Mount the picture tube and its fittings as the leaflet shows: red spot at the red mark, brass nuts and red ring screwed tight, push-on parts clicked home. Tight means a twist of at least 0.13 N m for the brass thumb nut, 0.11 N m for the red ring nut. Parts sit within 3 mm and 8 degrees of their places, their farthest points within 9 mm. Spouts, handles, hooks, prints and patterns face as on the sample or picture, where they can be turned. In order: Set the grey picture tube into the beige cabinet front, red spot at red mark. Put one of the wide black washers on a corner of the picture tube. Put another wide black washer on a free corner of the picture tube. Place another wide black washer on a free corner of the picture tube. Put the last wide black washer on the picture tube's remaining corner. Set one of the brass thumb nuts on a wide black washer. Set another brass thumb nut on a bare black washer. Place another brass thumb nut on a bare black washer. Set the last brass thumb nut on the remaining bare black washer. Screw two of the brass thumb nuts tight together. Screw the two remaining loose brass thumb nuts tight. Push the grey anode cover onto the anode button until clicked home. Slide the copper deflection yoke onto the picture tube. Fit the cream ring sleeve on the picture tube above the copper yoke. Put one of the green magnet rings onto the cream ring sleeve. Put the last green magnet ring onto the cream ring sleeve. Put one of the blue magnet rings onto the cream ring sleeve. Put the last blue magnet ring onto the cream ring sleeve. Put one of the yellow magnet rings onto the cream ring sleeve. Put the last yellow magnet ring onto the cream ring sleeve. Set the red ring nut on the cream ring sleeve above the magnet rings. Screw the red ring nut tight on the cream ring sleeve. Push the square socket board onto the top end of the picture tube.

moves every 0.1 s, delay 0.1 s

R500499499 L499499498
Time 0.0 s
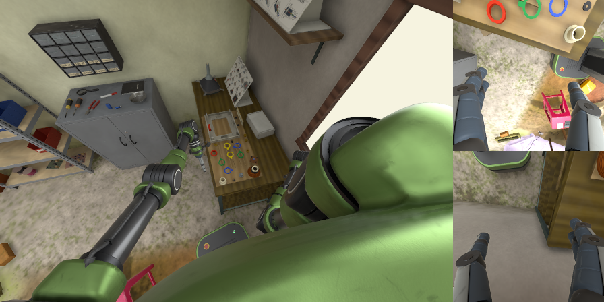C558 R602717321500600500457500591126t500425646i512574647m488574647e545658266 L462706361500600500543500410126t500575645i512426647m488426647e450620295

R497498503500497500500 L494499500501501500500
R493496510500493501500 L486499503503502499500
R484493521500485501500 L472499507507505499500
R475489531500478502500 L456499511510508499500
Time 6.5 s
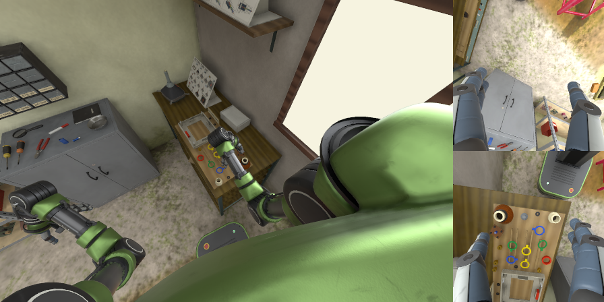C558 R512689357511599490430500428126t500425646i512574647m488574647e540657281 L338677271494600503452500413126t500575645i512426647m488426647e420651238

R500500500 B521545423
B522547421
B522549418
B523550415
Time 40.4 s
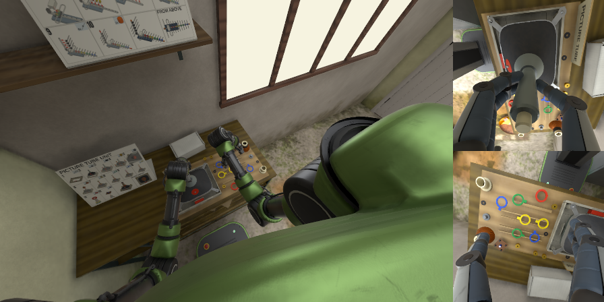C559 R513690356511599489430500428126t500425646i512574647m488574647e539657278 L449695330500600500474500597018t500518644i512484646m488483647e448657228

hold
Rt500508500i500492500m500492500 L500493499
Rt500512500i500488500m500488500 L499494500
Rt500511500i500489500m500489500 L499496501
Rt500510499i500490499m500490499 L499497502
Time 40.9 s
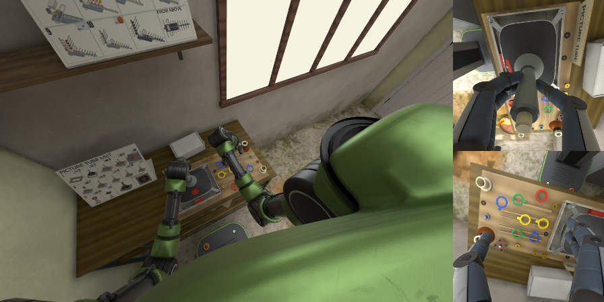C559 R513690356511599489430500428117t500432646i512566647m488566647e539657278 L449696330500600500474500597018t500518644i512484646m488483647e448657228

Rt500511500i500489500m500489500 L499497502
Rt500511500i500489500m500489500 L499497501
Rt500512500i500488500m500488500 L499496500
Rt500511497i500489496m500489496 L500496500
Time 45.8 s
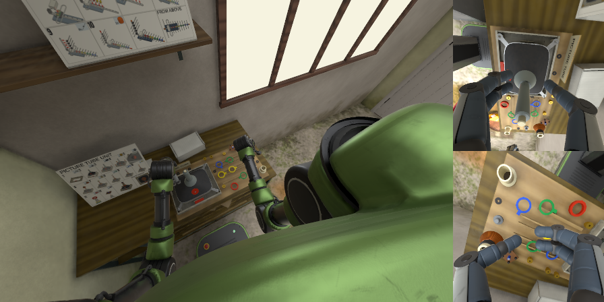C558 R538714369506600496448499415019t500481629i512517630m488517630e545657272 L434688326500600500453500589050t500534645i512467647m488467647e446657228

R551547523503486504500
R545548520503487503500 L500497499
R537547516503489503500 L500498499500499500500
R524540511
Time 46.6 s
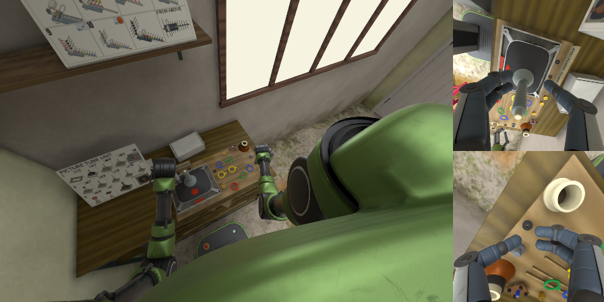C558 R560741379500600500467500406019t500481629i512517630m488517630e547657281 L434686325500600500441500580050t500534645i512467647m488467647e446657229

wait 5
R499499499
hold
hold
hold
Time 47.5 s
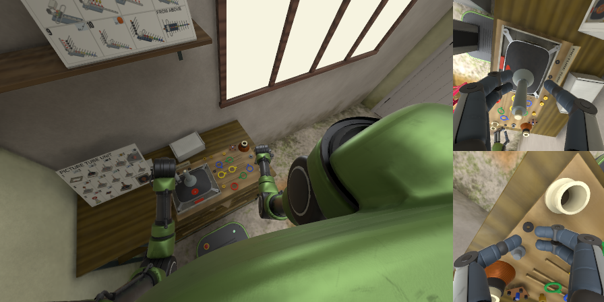C558 R560742379500600500467500405019t500481629i512517630m488517630e548657281 L435686325500600500441500580050t500534645i512467647m488467647e446657229

R499506500
R499513500
R500518500
R500519499
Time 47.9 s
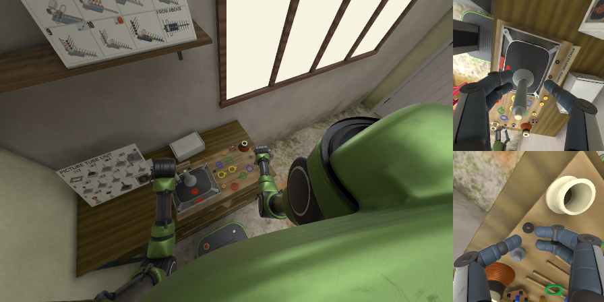C558 R560745380500600500467500405019t500481629i512517630m488517630e548656282 L435685325500600500441500580050t500534645i512467647m488467647e446657229

R500515499
R500511499
R500506499
hold
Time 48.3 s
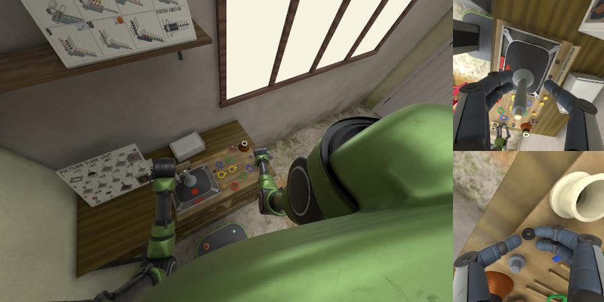C558 R560750379500600500467500405019t500481629i512517630m488517630e548656285 L435686325500600500441500580050t500534645i512467647m488467647e446657229

R500501499
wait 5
R500501499t500499501
hold
hold
hold
Rt500504501i500495500m500495500
R500500498
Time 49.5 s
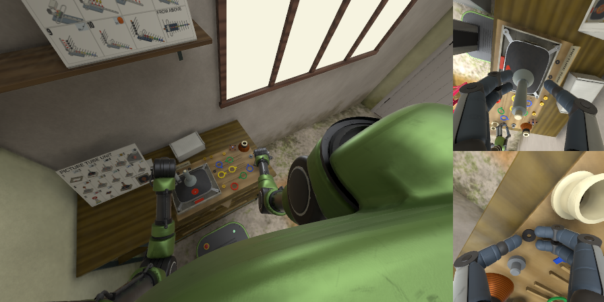C558 R560750380500600501467501405018t500482629i512517630m488517630e548656286 L435686325500600500441500580050t500534645i512467647m488467647e446657229

Rt500504500i500495500m500495500
Rt500505500i500495500m500495500
Rt500505500i500499500m500495500
Rt500505500i500500499m500499500
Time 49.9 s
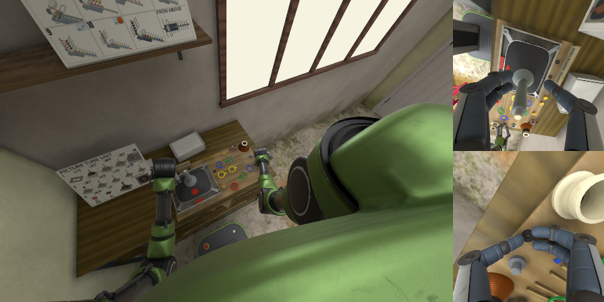C558 R560750380500600501467501405009t500486629i512513631m488512631e548656285 L435686325500600500441500580050t500534645i512467647m488467647e446657229

Rt500501499i500498499m500499499
Rt500503498i500496499m500497498
Rt500503497i500496498m500496497 Lt500502501i500498500m500498500
Rm500496498 Lt500512503i500488502m500488502
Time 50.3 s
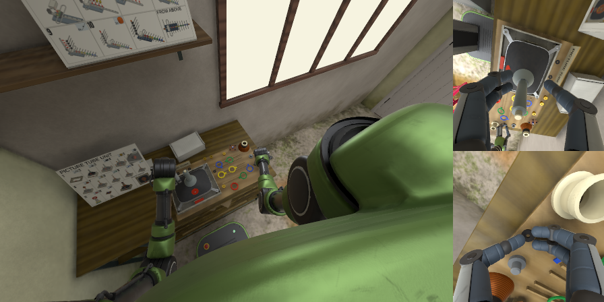C558 R560750380500600501467501405009t500486629i512513631m488512631e548656286 L435686325500600500441500580051t500534645i512467647m488467647e446657229

Lt500524503i500477502m500477502
Lt500531500i500467500m500467500
Lt500528498i500470498m500470498
Lt500519497m500481497
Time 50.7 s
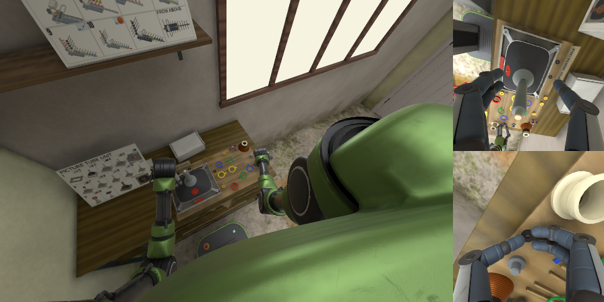C558 R560750380500600501467501405009t500486629i512513631m488511631e548656286 L435686325500600500441500580106t500562648i512439649m488439649e446657229

Lt500509498
hold
hold
R500495499 Lt500492500i500508500m500508500
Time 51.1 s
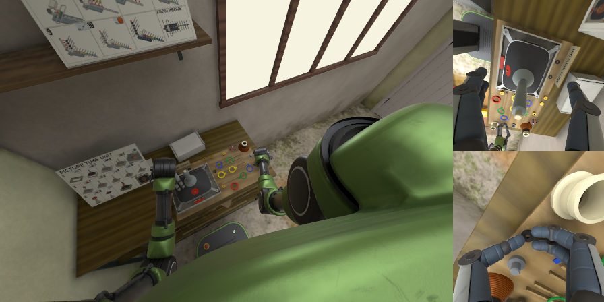C558 R560750380500600501467501405009t500486629i512513631m488511631e548656286 L435686325500600500441500580126t500575646i512426647m488426647e446657229

R499489498 Lt500488500i500512500m500512500
R498481498 Lt500489499i500510499m500511499
R495475495500498500500 Lt500490499i500509499m500510499
R484472487500495500500 Lt500489500i500510500m500511500
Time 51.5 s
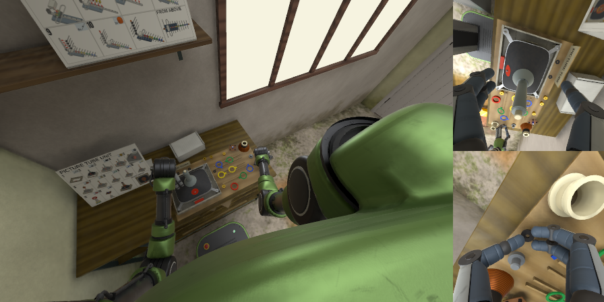C558 R560747379500600500467500405009t500486629i512513631m488511631e548656284 L434685325500600500441500580107t500563646i512438647m488439647e446657229

R472473477500492500500 Lt500488500i500512500m500513500
R460476467500489500500 Lt500488500i500512500m500513500
R453479462500486500500 Lt500488496i500511498m500512495
R449481459500484500500 Lt500488491i500512492m500512489
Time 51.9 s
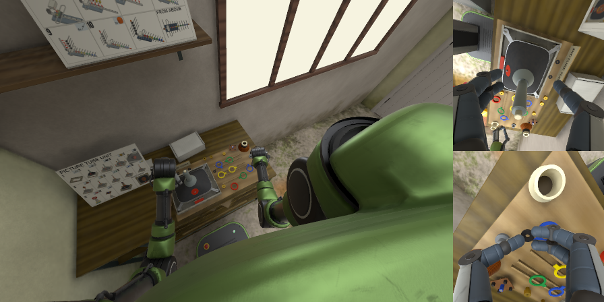C558 R549738371500600500478500402009t500486629i512513631m488511631e546658270 L435685325500600500441500580075t500546645i512454646m488456645e446657229

R448483458500483500500 Lt500486485i500512487m500513485
R448484457500482500500 Lt500488488i500512487m500511489
R449484457499482501500 Lt500489492i500511491m500511494
R448484457499481501500 Lt500490497i500510496m500510498
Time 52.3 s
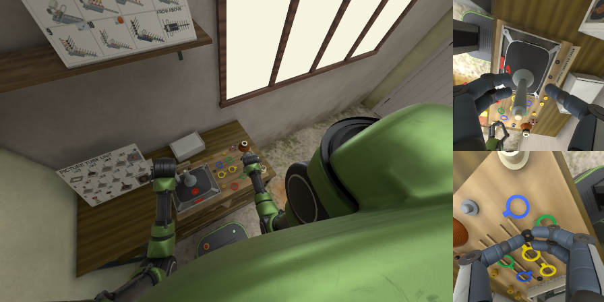C558 R532733358501600501497501400009t500486629i512513631m488511631e548657258 L435686325500600500441500580043t500530630i512470632m488471631e446657229

R448483457499480501500 Lt500489499i500509498m500511499
R448484457500479501500 Lt500495500m500505500
R448484457500478501500 Lt500495500i500505500m500505500
R448484457500478501500 L500500499i500505500
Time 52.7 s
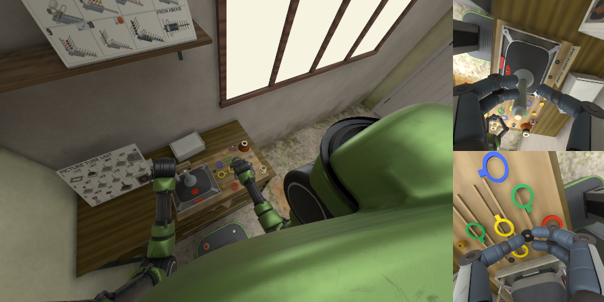C558 R515728345501600501520500402009t500486629i512513631m488511631e555656250 L435686325500600500441500580025t500521629i512478630m488480630e446657229

R447483458499477501500 Lt500498499i500501500m500501500
R447484458499477501500 Lt500494497i500504498m500504498
R448485458499477501500 Lt500498500i500501500m500501500
R452493461499479501500 Lt500496499i500503499m500503499
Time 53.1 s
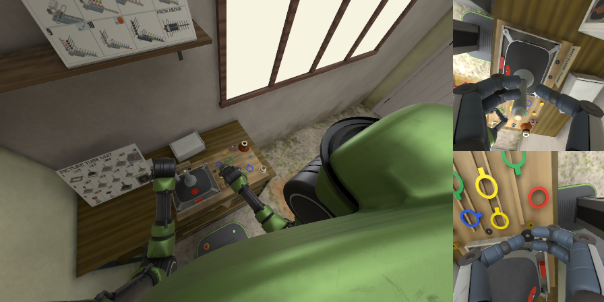C558 R498722332501600501544500410009t500486629i512513631m488511631e561655250 L434686326500600500441500580017t500516628i512482630m488484630e446657229

R459502466499481500500 Lt500502502i500500501m500499501
R472510477500487501500 Li500500501
R484514487
R494512494
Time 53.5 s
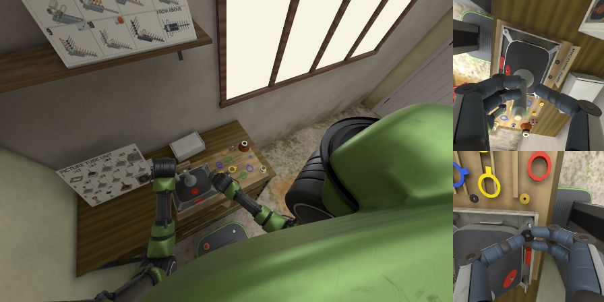C558 R488723324501600501558500418009t500486629i512513631m488511631e563655253 L434686326500600500441500580018t500518629i512482630m488483630e446657229

R498508498
hold
hold
hold
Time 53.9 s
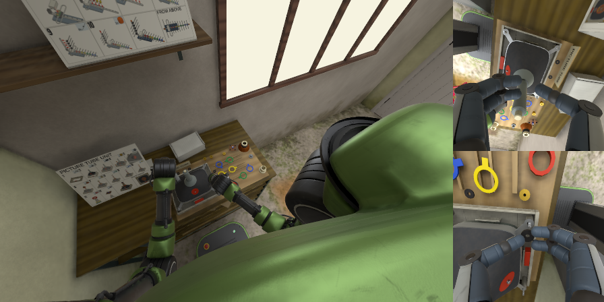C558 R487726323500600500559500419009t500486629i512513631m488511631e563655254 L434686326500600500441500580019t500518630i512482631m488483630e446657229

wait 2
R500505498
R501510497
R501515497
R501516497
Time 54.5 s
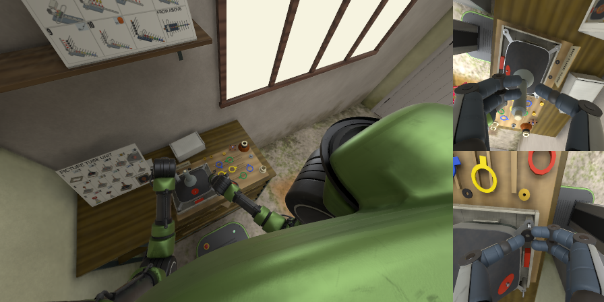C558 R487728323500600500558501419009t500486629i512513631m488511631e563655254 L434686326500600500441500580019t500518630i512482631m488483630e446657229

R501515497500500499500
R501512498
R501508499
hold
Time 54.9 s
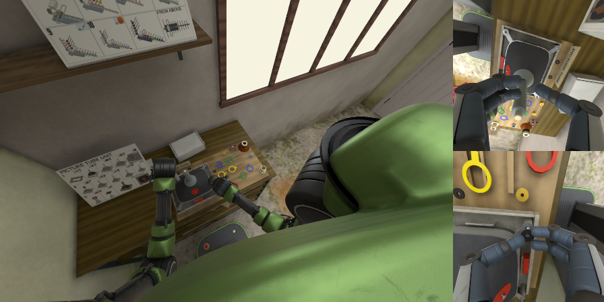C558 R487733322501600500559500419009t500486629i512513631m488511631e562655255 L434686326500600500441500580019t500518630i512482631m488483630e446657229

R500502499
hold
hold
R500500499
hold
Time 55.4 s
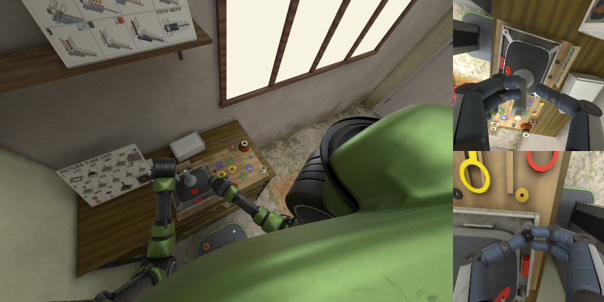C558 R487734322501600500559500419009t500486629i512513631m488511631e562655255 L434686326500600500441500580019t500518630i512482631m488483630e446657229

R500501500
hold
R501501500
R501500499
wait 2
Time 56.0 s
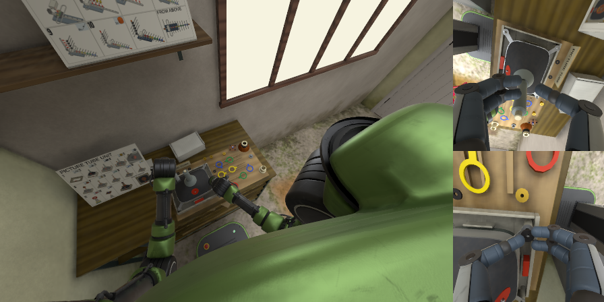C558 R488734322501600500559500419009t500486629i512513631m488511631e562655255 L434686326500600500441500580019t500518630i512482631m488483630e446657229

R500501499
hold
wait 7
R501503499
R501507499
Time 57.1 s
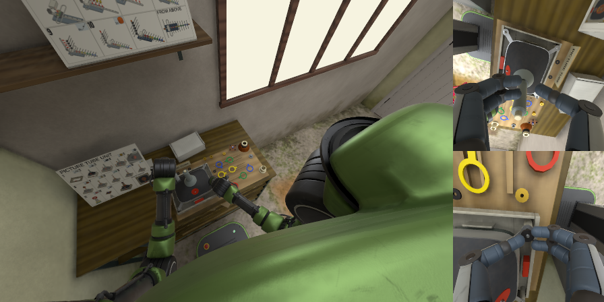C558 R487735322501600500559500419009t500486629i512513631m488511631e562656255 L434686326500600500441500580019t500518630i512482631m488483630e446657229

R501510499
R500510499
hold
hold
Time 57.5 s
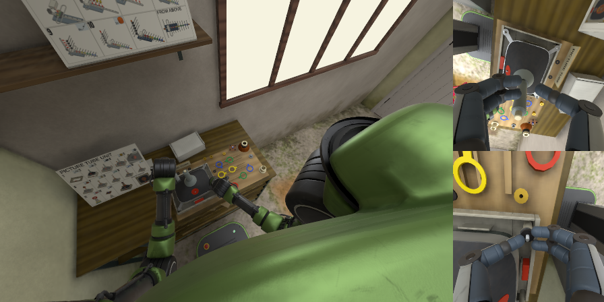C558 R488737322501600500559500419009t500486629i512513631m488511631e561656255 L434686326500600500441500580019t500518630i512482631m488483630e446657229

hold
Rt500503499i500497499m500496497
hold
hold
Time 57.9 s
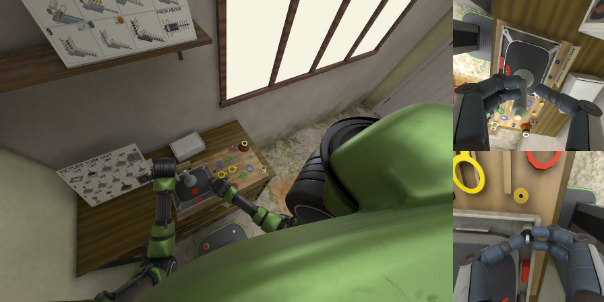C558 R488738322501600500559500419009t500486629i512512631m488511630e561656255 L434686326500600500441500580019t500518630i512482631m488483630e446657229

Rt500502499i500499499m500498499
Rt500500499i500501500m500500501
Rt500499500i500502500m500502501
Rt500497500i500503500m500504500
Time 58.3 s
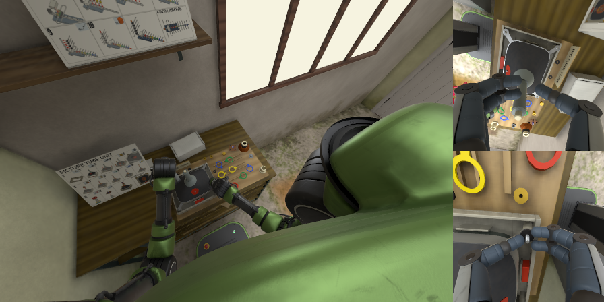C558 R488738322501600500559500419009t500486629i512513631m488511631e561656255 L434686326500600500441500580019t500518630i512482631m488483630e446657229

Rt500495500i500505500m500507500
Rt500496500
hold
hold
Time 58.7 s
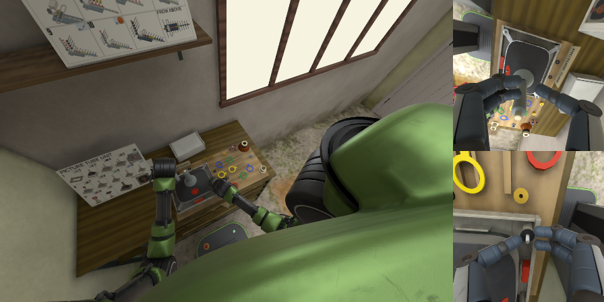C558 R488738322501600500559500419019t500481629i512517631m488517631e561656255 L434686326500600500441500580019t500518630i512482631m488483630e446657229

hold
hold
R500494499
R500487499
R500478499
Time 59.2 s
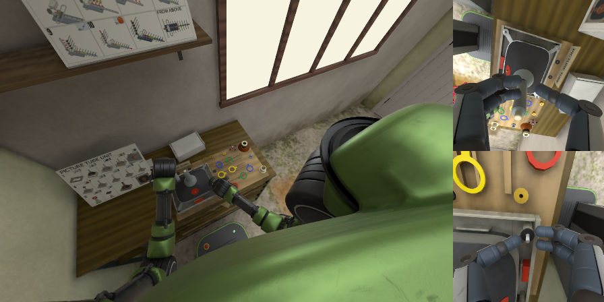C558 R487737322500600500558500419020t500481629i512518631m488518631e561656255 L434686326500600500441500580019t500518630i512482631m488483630e446657229

R501472499
R501473499
R501478499
R500486499
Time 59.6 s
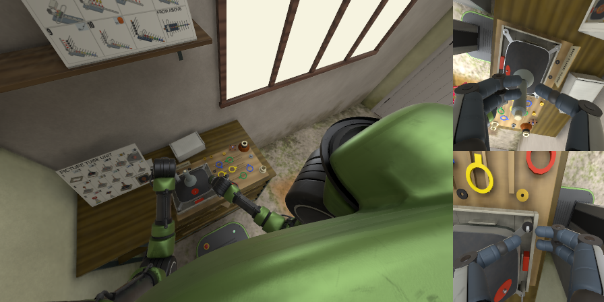C558 R488729322500600500559500419020t500481629i512518631m488518631e563655254 L434686326500600500441500580019t500518630i512482631m488483630e446657229

hold
hold
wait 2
Rt500498503i500502502m500502502
Rt500486512i500514511m500514511
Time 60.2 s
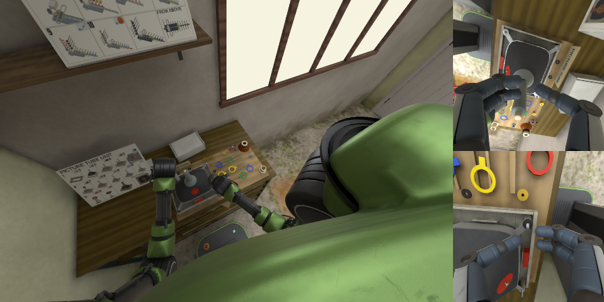C558 R488727322501600500559500419020t500481629i512518631m488518631e563655254 L434686326500600500441500580019t500518630i512482631m488483630e446657229

Rt500466518i500534517m500534517
Rt500454513i500543513m500543513
Rt500461504i500537505m500537505
hold
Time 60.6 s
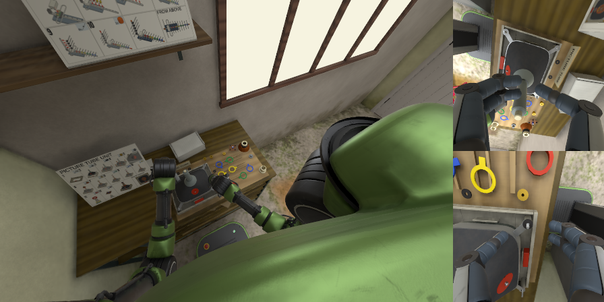C558 R488727322501600500559500419082t500449647i512548648m488548648e563655254 L434686326500600500441500580019t500518630i512482631m488483630e446657229

Rt500489498i500513498m500513498
hold
hold
R501497502499509500500m500502500 L496495497500499500500
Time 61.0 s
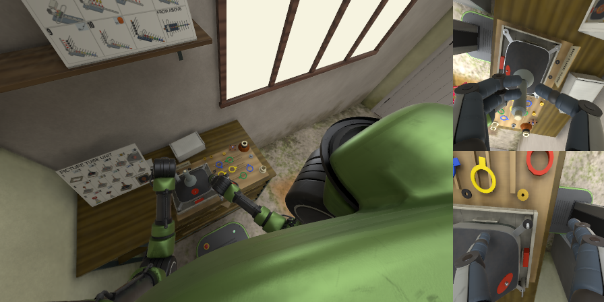C558 R488727322501600500559500419126t500425645i512573647m488573647e563655254 L434686326500600500441500580019t500518630i512482631m488483630e446657229

R502495506499519500500 L491491494500497500500
R502492509499530500500 L482483490500495500500
R502491511499537500500 L476478487500493500500
R503490512499541499500 L472474486500492500500
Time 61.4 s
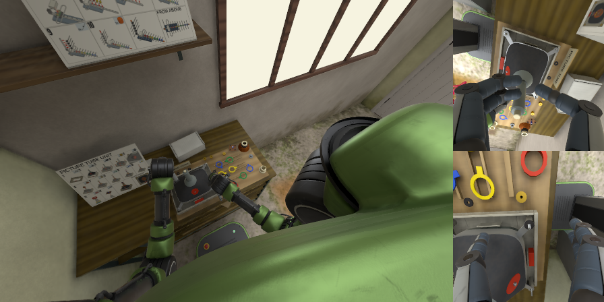C558 R488726324500600499545499411126t500424645i512573647m488574647e562655255 L432683324500600500439500579019t500518630i512482631m488483630e446657229

R503489513499543500500 L472474486500492500500
R503489513499544500500 L477478488500493500500
R503489513499544501500 L484484490499495500500
R504489513499544502500 L491490493499497501500
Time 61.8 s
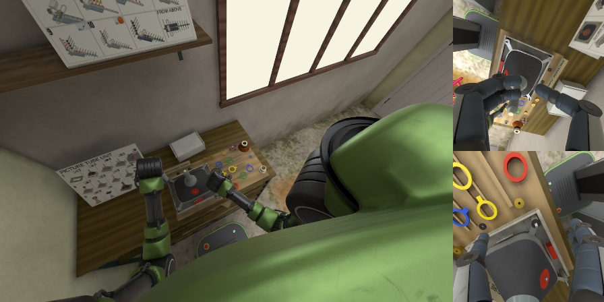C558 R489723328499600497500497400126t500424645i512573647m488574647e557657259 L423676321501600501432500573019t500518630i512482631m488483630e445657230

R504489513499544502500
R504489513500544503500
R504489513500544504500 L500499499
R504489513501543506500
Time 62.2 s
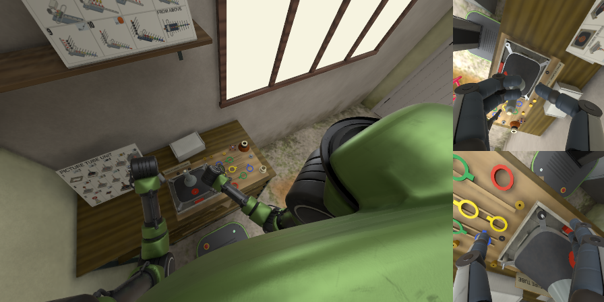C558 R490719332495600497453495412126t500424645i512573647m488574647e551657264 L421673319500600500430500572019t500518630i512482631m488483630e445657230

R504490512502543507500
R504490512502542509500
R505490512503542510500
R505489512503542511500
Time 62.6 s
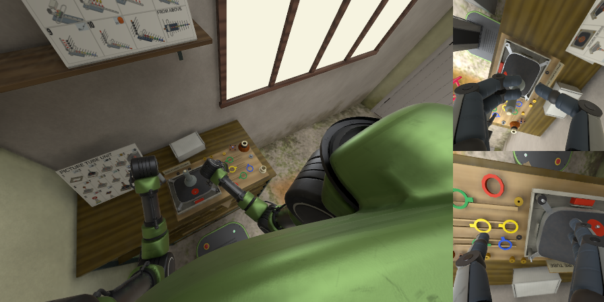C558 R491716337486599504415490448126t500424645i512573647m488574647e547658267 L421673319500600500430500572019t500518630i512482631m488483630e445657230

R505489512503542512500
R504490511503541513500
R504490511503540514500
R504490511502540514500
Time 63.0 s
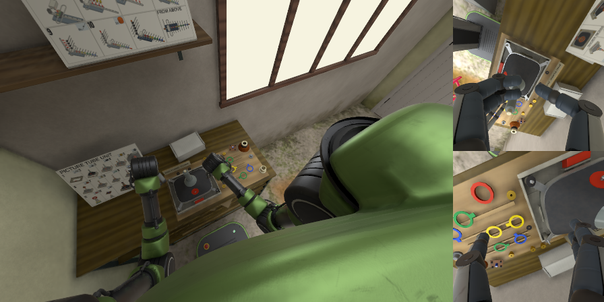C558 R492713341478597514403480485126t500424645i512573647m488574647e547658267 L421673319500600500430500572019t500518630i512482631m488483630e445657231

R504490511501539515500
R504490511501539515500
R504491511500538515500
R504490511499538515500
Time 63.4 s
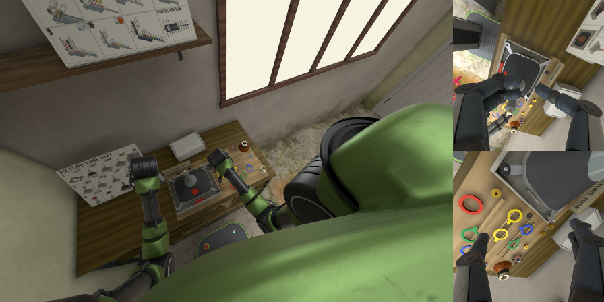C558 R493710345471591529413463531126t500424645i512573647m488574647e547658267 L421673319500600500430500572019t500518630i512482631m488483630e445657231

R504490511498538514500
R503490511497538514500
R503490511497538513500
R503490511496538513500
